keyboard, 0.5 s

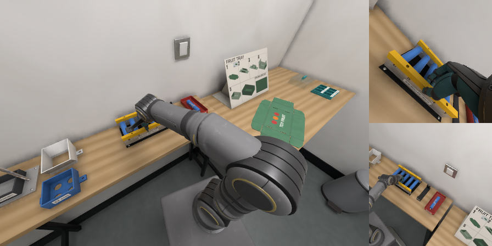R -177 421 370, -1 100 1, -55 -2 84, 7, tips 12 28 104, 18 48 105, 1 49 104. Camera 479, 0 73 69, 100 0 0

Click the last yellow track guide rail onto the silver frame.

> f7 x7 index 0 -2 -1 middle 1 -1 -1
